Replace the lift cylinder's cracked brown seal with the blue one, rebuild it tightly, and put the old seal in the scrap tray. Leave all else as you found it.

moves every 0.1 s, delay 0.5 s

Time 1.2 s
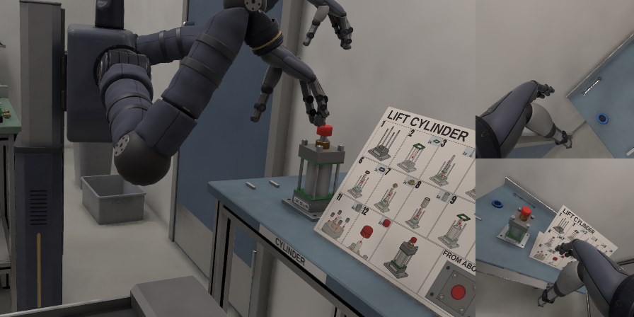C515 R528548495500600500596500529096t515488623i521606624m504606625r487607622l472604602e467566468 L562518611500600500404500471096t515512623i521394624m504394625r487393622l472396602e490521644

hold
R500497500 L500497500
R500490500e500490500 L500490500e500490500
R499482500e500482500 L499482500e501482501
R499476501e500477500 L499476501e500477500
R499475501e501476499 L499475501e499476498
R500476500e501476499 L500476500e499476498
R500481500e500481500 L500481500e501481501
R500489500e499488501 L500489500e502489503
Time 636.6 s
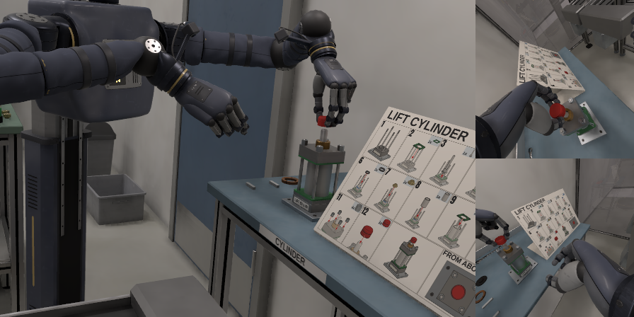C515 R505559512548571552573500432011t515528624i515565625m506543574r490540566l479539560e401539455 L555556544500600500454500589025t515474624i523434625m506434625r490457556l478458551e538529643

hold
L500503500
L500506499
L500507499
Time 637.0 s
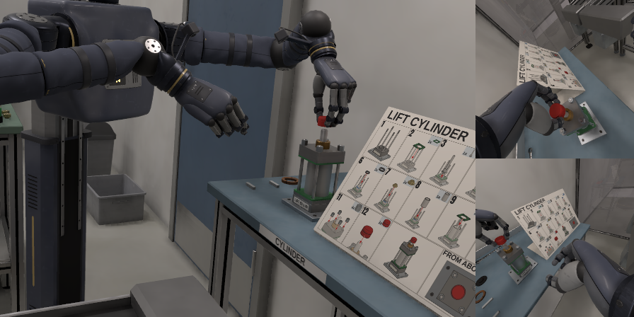C515 R505559512548571552573500432011t515528624i515565625m506543574r490540566l479539560e401539455 L555556544500600500454500589025t515474624i523434625m506434625r490457556l478458551e538529643

L500507500
L500507500
L499507500
L500506500
L500506500
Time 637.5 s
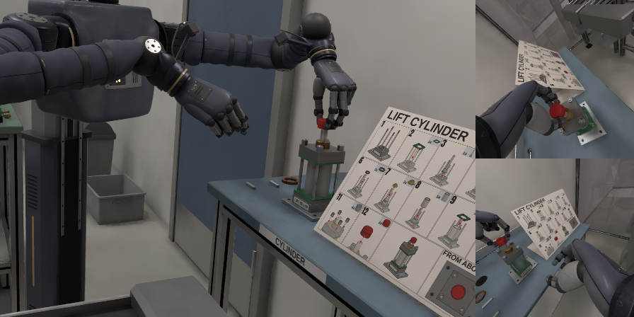C515 R505559512548571552573500432011t515528624i515565625m506543574r490540566l479539560e401539455 L555558544500600500454500589025t515474624i523434625m506434625r490457556l478458551e538530643

L500505500t502475492i499512497
L500506500t503472490i499513496m500513495
Lt503469488i498515495m500515494
Lt504468487i498516495
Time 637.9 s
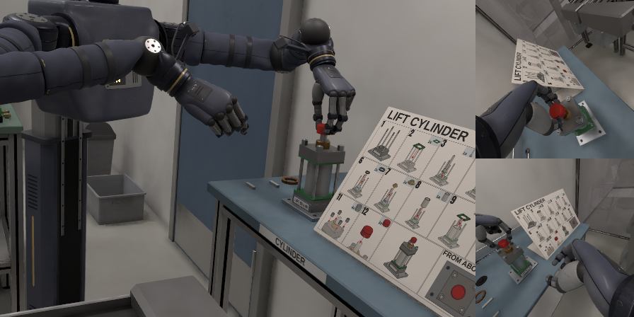C515 R505559512548571552573500432011t515528624i515565625m506543574r490540566l479539560e401539455 L555561544500600500454500589025t514474624i523434625m506434625r490457556l478458551e537532643

hold
hold
Lt501483495i499508498m500508497
Lt500500501i499500500m500501500
Lt500501500i499498500m500499500
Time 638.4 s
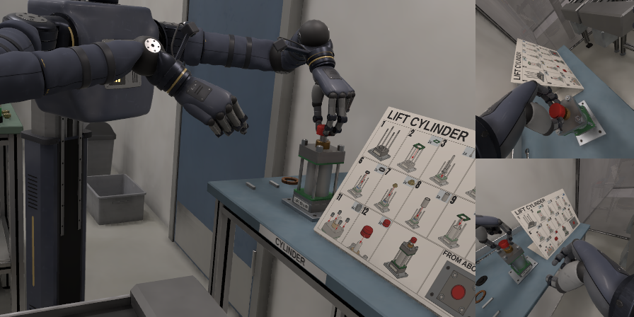C515 R505559512548571552573500432011t515528624i515565625m506543574r490540566l479539560e401539455 L555561544501600500454500589024t514473624i524434625m506434625r490457556l478458551e537532643

Lt500502500i500497500m500497500
Lt500503499i500496500m500496500
Lt500507500i500492500m500492500r500501502l500501501
Lt500509500i500491500m500491500r500503503l501502505
Lt501506500r500502506l500501504
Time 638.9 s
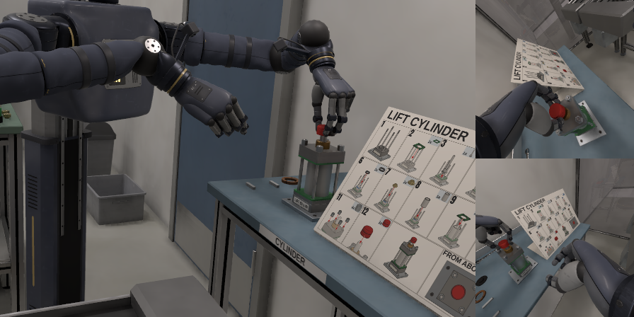C515 R505559512548571552573500432011t515528624i515565625m506543574r490540566l479539560e401539455 L555562544500600500454500589028t514476625i524433625m507433625r490457556l478458551e537532643

Lr500501504l501502504
Ll500501504
Li500499500r500500502l501501504
Lr500500502
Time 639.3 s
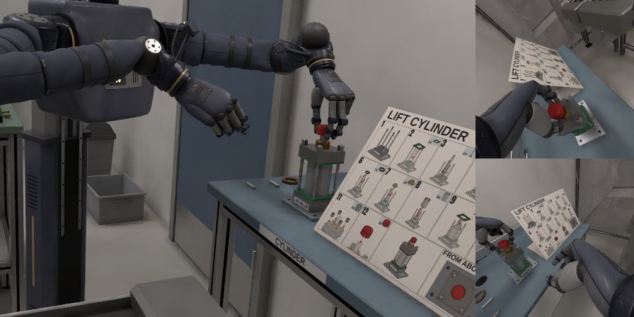C515 R505559512548571552573500432011t515528624i515565625m506543574r490540566l479539560e401539455 L555563544500600500454500589039t514480624i524427625m507427625r490458557l478459551e537533643

L500495500r500500502
L500487500r500500502l500500501
L500481500r500500502
L499480500r500500502
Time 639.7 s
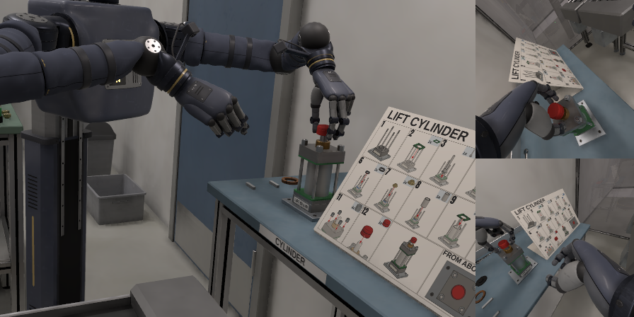C515 R505559512548571552573500432011t515528624i515565625m506543574r490540566l479539560e401539455 L555563544500600500454500589048t515485624i524422625m507422625r490460562l478461557e537533643

L499483500
L500489500
L501494500
hold
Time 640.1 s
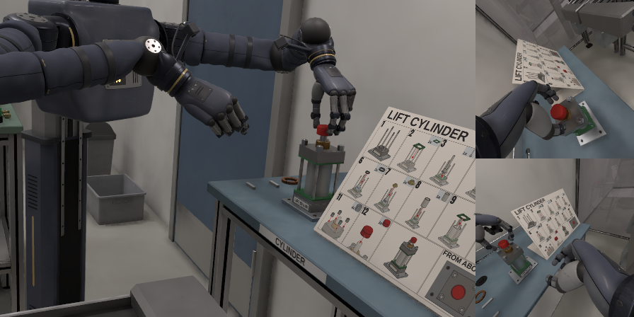C515 R505559512548571552573500432011t515528624i515565625m506543574r490540566l479539560e401539455 L555559544500600500454500589048t515485624i524422625m507422625r490460564l479461559e537532643

hold
hold
Lt500501501i500499501m500501500
Lt500506502i498492502m499510497
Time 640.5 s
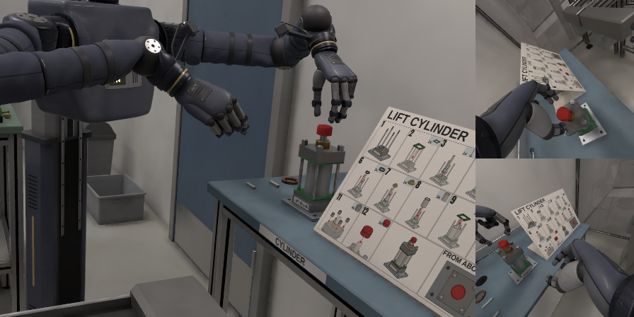C515 R505559512548571552573500432011t515528624i515565625m506543574r490540566l479539560e401539455 L555553544500600500454500589048t515485624i524422625m507422625r490460566l479461560e538528642

Lt500516501i495482501m498528479
Lt500522499i495479499m499532459
Lt500521497i494482496m501522461
Li495490497m501507472
Lm501502490
Li499497499m500500494
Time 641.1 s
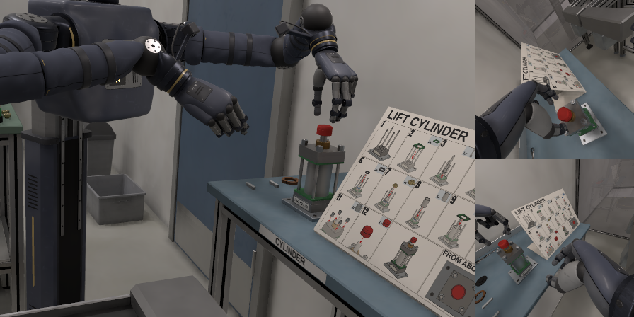C515 R505559512548571552573500432011t515528624i515565625m506543574r490540566l479539560e401539455 L555553544500600500454500589053t515492626i522412627m505435619r490460566l479461560e538528642

hold
hold
hold
hold
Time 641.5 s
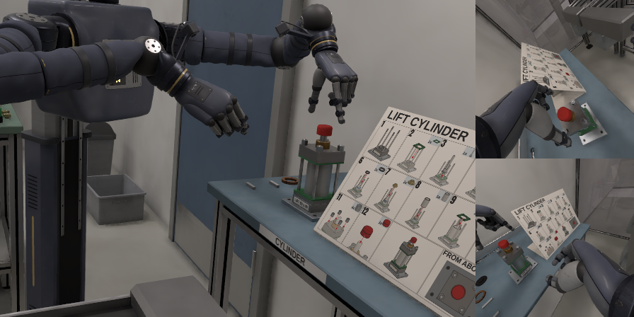C515 R505559512548571552573500432011t515528624i515565625m506543574r490540566l479539560e401539455 L555553544500600500454500589071t515512623i515395624m506457577r490460566l479461560e538528642

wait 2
L497501514500498500500t500488502i500505502
L494502529500495500500t500483501i500511502
L492502543500492500500t500484497i500511501
L491503551500491501500t500488491i500512496e488498549
L491503554500491501500t501488483i500510491
L490503554500490500500i501514483
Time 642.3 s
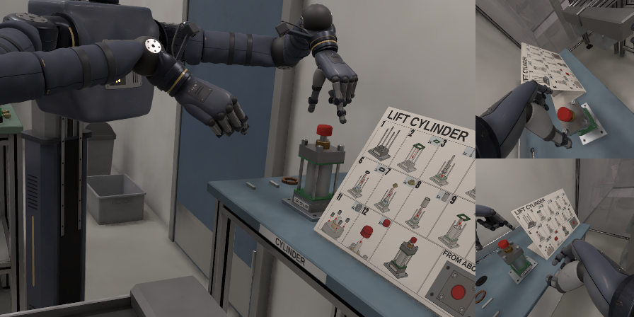C515 R505559512548571552573500432011t515528624i515565625m506543574r490540566l479539560e401539455 L555553544500600500454500589072t515512623i515394624m506456574r490460566l479461560e537529644

L490504553500490500500t501488491i501511486
L490505553501491501500t501489497i501510492
L491509552501491501500t501489499i501510498
L492517547500491500500t501491500i501512500
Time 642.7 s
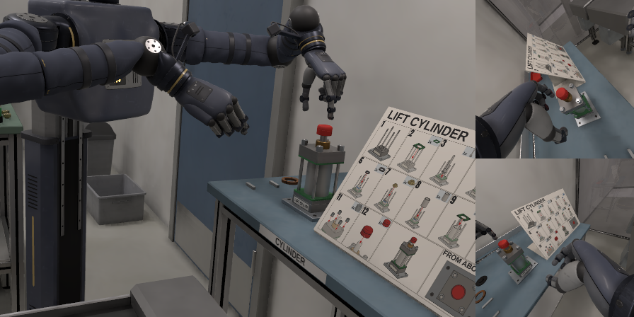C515 R505559512548571552574500432011t515528624i515565625m506543574r490540566l479539560e401539455 L551554563500600500444500583043t515492618i515411623m506456574r490460566l479461560e531529664

L494532532500494500500i500505500
L497546516501497501500i500505500
L499553505t499504499i501505498m500500499
L500555501t499504500i500503500m501500500
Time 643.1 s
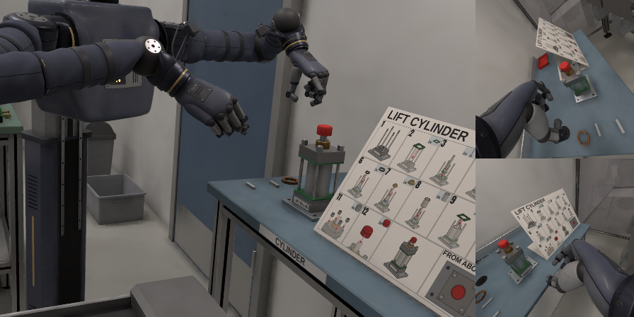C515 R505559512548571552573500432011t515528624i515565625m506543574r490540566l479539560e401539455 L546556584500600500434500575024t517479607i516424608m506456574r490460566l479461560e522528680

L500555500t500499500i500501500
L499553501m500500501
L499545500t501496498i501504498m499500500
L500535500t500499500i500500499
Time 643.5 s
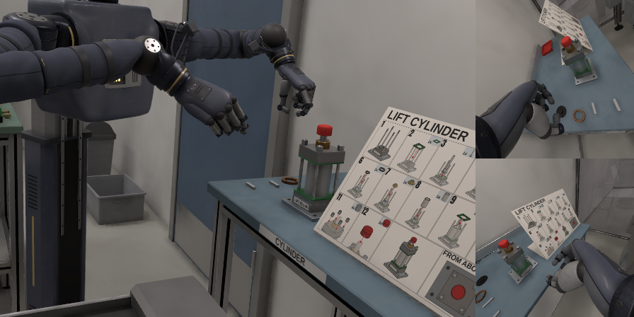C515 R505559512548571552573500432011t515528624i515565625m506543574r490540566l479539560e401539455 L543572599500600500427500568010t518470607i517434608m506457574r490460566l479461560e509529694

L500522500i500499500
L500511500
L500504500
hold
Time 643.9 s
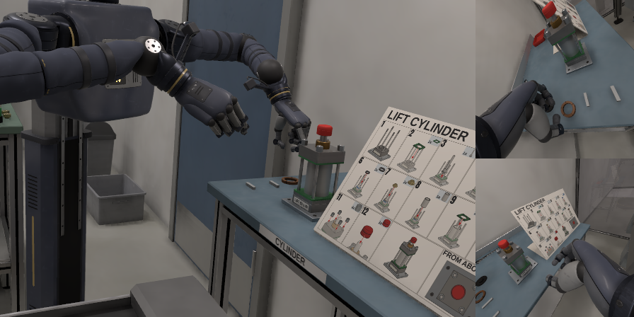C515 R505559512548571552573500432011t515528624i515565625m506543574r490540566l479539560e401539455 L543595599499600500427499568009t517471607i518436608m506457574r490460566l479461560e510533693

L500500500
hold
hold
L499506500
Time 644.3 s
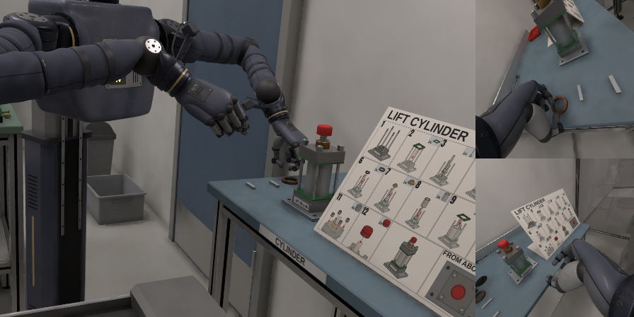C515 R505559512548571552573500432011t515528624i515565625m506543574r490540566l479539560e401539455 L543604599500600500427500568008t517470607i518436607m506457574r490460566l479461560e511534692

L498511501
L499512500
L500511500
L500510500
L499508500
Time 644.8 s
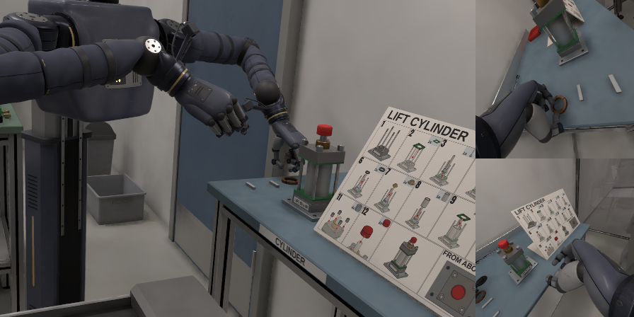C515 R505559512548571552573500432011t515528624i515565625m506543574r490540566l479539560e401539455 L543605599500600500427500568009t517470607i518436608m506457574r490460566l479461560e511535692

L499505500
L500503500
hold
hold
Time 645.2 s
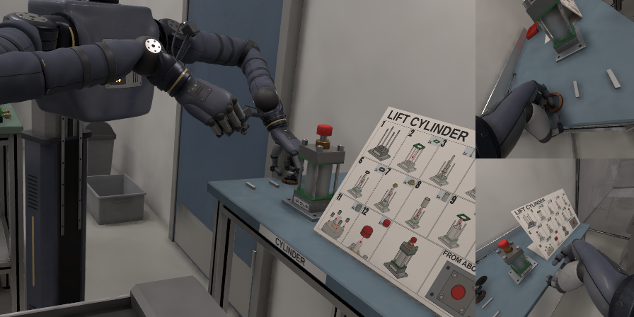C515 R505559512548571552573500432011t515528624i515565625m506543574r490540566l479539560e401539455 L543609599500600500427500568009t517470607i518436608m506457574r490460566l479461560e511536691

Lt500495500i500503501
Li500504501
Li500505500
L500502501t500498500i500505500
Li501505500
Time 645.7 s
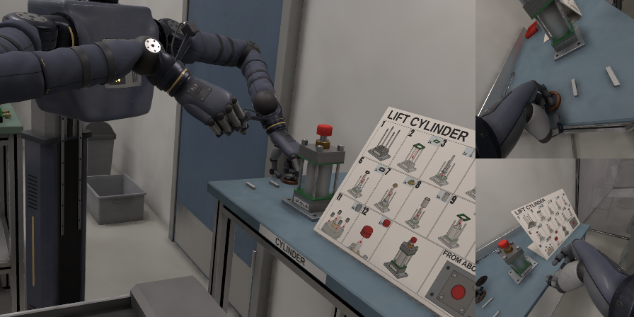C515 R505559512548571552573500432011t515528624i515565625m506543574r490540566l479539560e401539455 L543611599500600500427500568009t517470607i518437607m506457574r490460566l479461560e512537691

Lt500498499i500505500
Lt500498500i500505500
Lt500497500i500505500
Lt500502500i501505500
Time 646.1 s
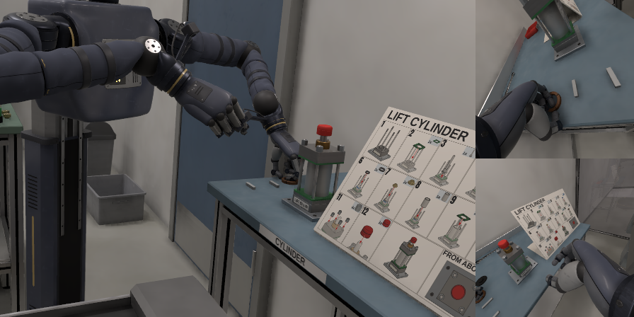C515 R505559512548571552573500432011t515528624i515565625m506543574r490540566l479539560e401539455 L543611598500600500427500568002t517465607i518440608m506457574r490460566l479461560e512537691

Lt500500499i500502499
Lt501497497i501503497m501500498r500500497l501500498
Lm501500497
Lt501496498i501503499m500500497r500500497l501500497
Lm500500497r500500497l501500497
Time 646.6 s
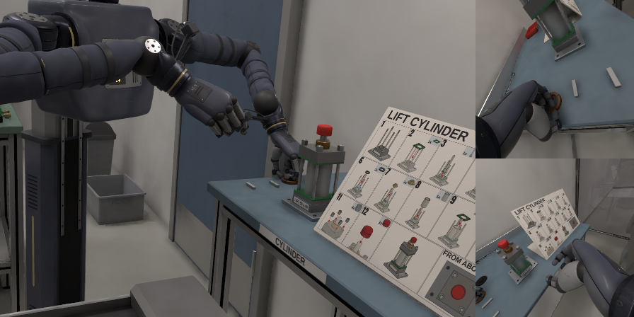C515 R505559512548571552573500432011t515528624i515565625m506543574r490540566l479539560e401539455 L543611598500600500427500568000t517464607i519444608m506457574r490460566l479461560e512537691

Lm500500497r500500497
Lt500497499m500500497r500500497l500500498
Lm500500497r500499497l500499498
hold
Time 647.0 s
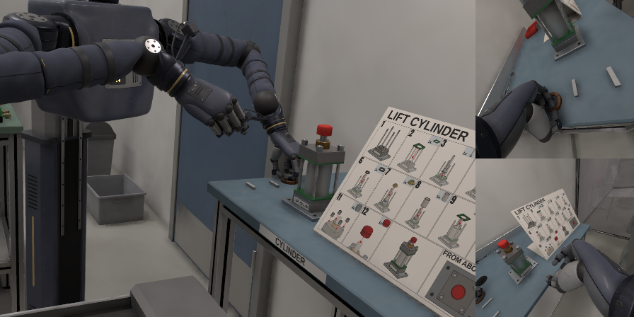C515 R505559512548571552573500432011t515528624i515565625m506543574r490540566l479539560e401539455 L543611598500600500427500568000t518464605i519445607m507457572r490460564l479461558e512537691

L499497500m500499498l500499499
L499493501
L500490500m500499498r499499499l500499499
L500487500
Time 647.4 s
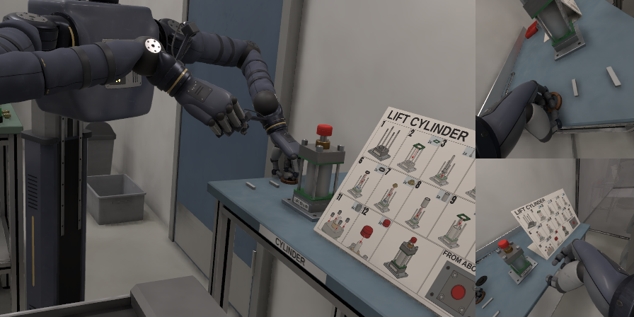C515 R505559512548571552573500432011t515528624i515565625m506543574r490540566l479539560e401539455 L543611599500600500427500568000t518464606i519445607m506457568r491460560l479461555e512537691

L500475499
L501461498
L501453493
L501450489
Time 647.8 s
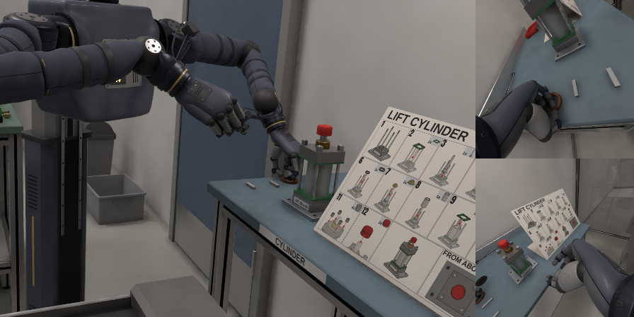C515 R505559512548571552573500432011t515528624i515565625m506543574r490540566l479539560e401539455 L543609599500600500427500568000t518463606i519445608m506456565r491459558l479460553e511536692

Re501500500 L502450486e509493492
L503450486
L503449486
L502450486
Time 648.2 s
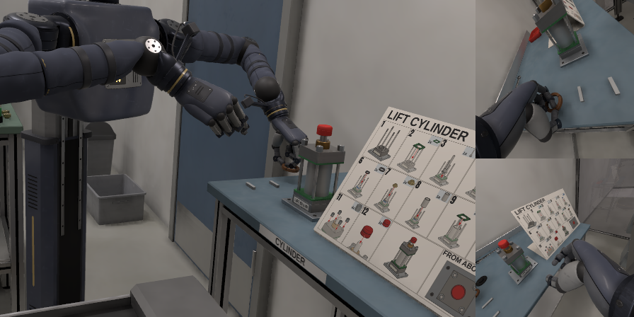C515 R505559512548571552573500432011t515528624i515565625m506543574r490540566l479539560e401539455 L543599598500600500427500568000t518463606i519445608m506456564r490458558l478459553e510533693

L502450486
L503451486
L502458488
L501467490
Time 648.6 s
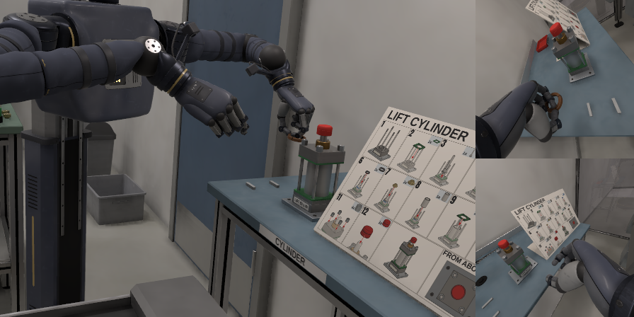C515 R505559512548571552573500432011t515528624i515565625m506543574r490540566l479539560e401539455 L544577593500600500427500568000t518463606i519445608m506456564r490458558l478459553e513530690

L501479494
L501489497
L500495499
hold
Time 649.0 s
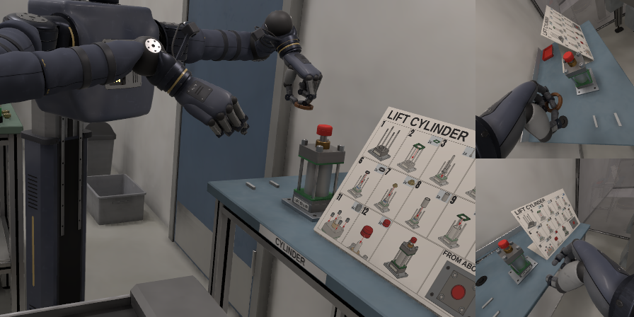C515 R505559512548571552573500432011t515528624i515565625m506543574r490540566l479539560e401539455 L545555587500600500427500568000t518463606i519445608m506456564r490458558l478459553e521528682

hold
hold
R500498500 L500499500
R500493500e500494500 L500494500e499491502
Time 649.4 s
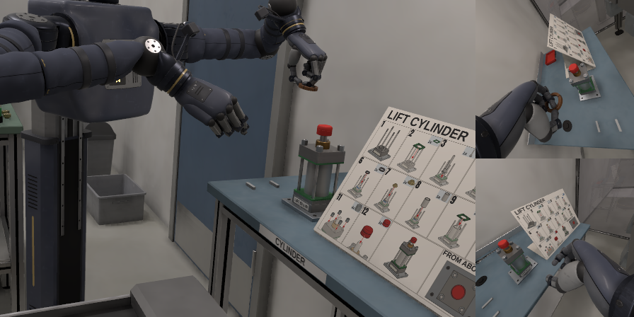C515 R505559512548571552573500432011t515528624i515565625m506543574r490540566l479539560e401539455 L546545584500600500427500568000t518463606i519445608m506456564r490458558l478459553e525525676

R500486500e501488501 L500486500e499483502
R500480500e501481500 L500479501t501497499i500504498e500480501
R499476500e501479500 L499476500e501481499
R499477500e501480500 L500478500e501482499
R500483500e501483500 L500483500e501484501
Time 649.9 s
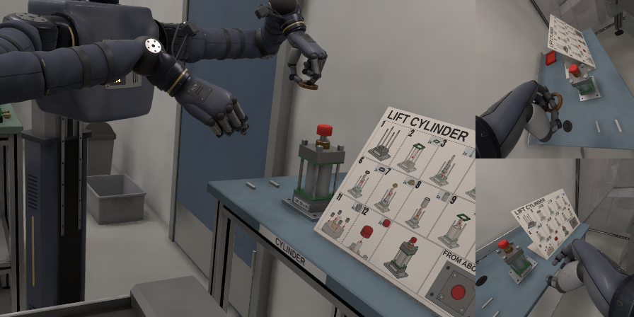C515 R505558512548571552573500432011t515528624i515565625m506543574r490540566l479539560e401538455 L546544584500600500427500568000t518463606i519445608m506456564r490458558l478459553e525524676

R500486500e501484501 L500485500e500484501
R500483500e501483501 L500483500e500483501
R500481500e501482501 L500481500e500482501
R500481500e500480500 L500481500e500480501
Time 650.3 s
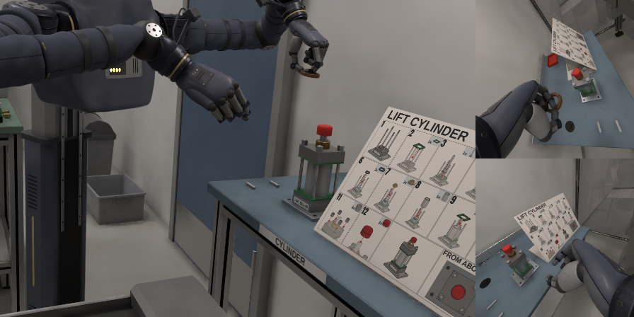C515 R505549512548571552573500432011t515528624i515565625m506543574r490540566l479539560e401529455 L546535584500600500427500568000t518463606i519445608m506456564r490458558l478459553e525515676

R500480500e501480500 L500480500e500480501
R500482500e501483500 L500482500e500483501
R500485500e501485500 L500485500e501485501
R500485500e500485500 L500485500e501485501
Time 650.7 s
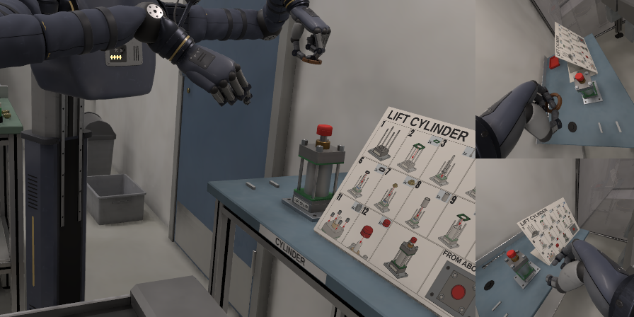C515 R505542512548571552573500432011t515528624i515565625m506543574r490540566l479539560e401524455 L546528584500600500427500568000t518463606i519445608m506456564r490458558l478459553e525510676

R499485500e500483501 L499485500e500484501
R499488501e500483501 L499488500e499484503
R499494500
R500498500
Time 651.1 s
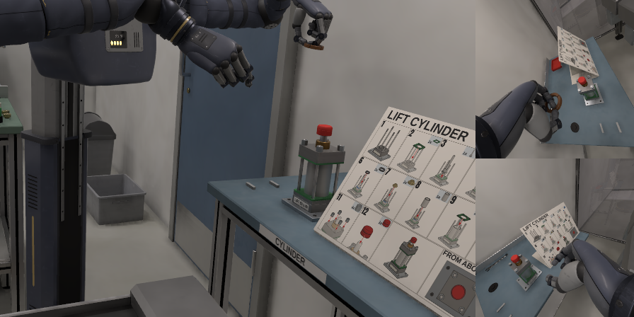C515 R505534512548571552573500432011t515528624i515565625m506543574r490540566l479539560e401516455 L546520584500600500427500568000t518463606i519445608m506456564r490458558l478459553e525501676

L500500500
hold
hold
hold
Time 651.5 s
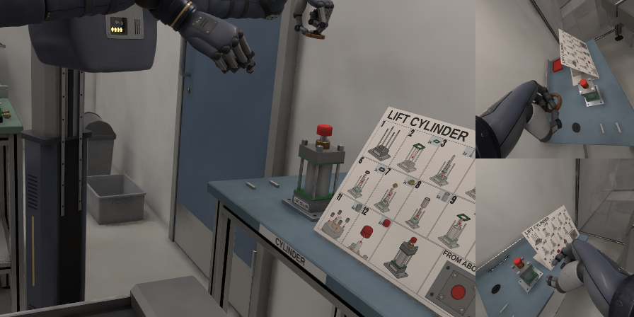C515 R505528512548571552573500432011t515528624i515565625m506543574r490540566l479539560e401508455 L546514584500600500427500568000t518463606i519445608m506456564r490458558l478459553e524494677

B500500495
B500500486
B500500474
R499500498 L500499498 B500500464
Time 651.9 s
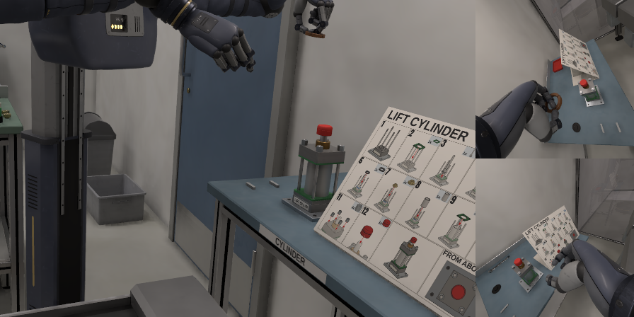C515 R505528512548571552573500432011t515528624i515565625m506543574r490540566l479539560e401508455 L546514584500600500427500568000t518463606i519445608m506456564r490458558l478459553e524494676

B500500454
B500500446
L499500499 B500500438
R499500500 B500500432
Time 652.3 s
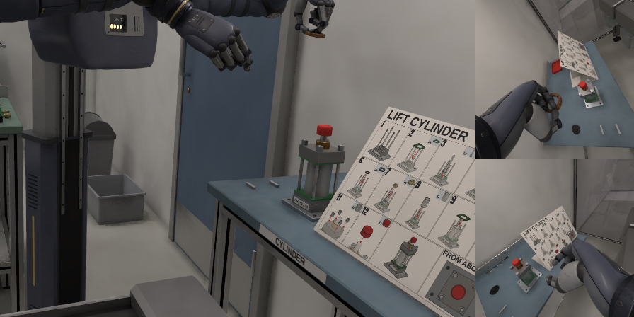C515 R503528510549571551572500430011t515528624i515565625m506543574r490540566l479539560e398508455 L545514581500600500429500570000t518464606i519445608m506456564r490458558l478459553e526494675

R499500500500501500500 B500500427
B500500423
R499500500 B500500421
L499499500 B500500421
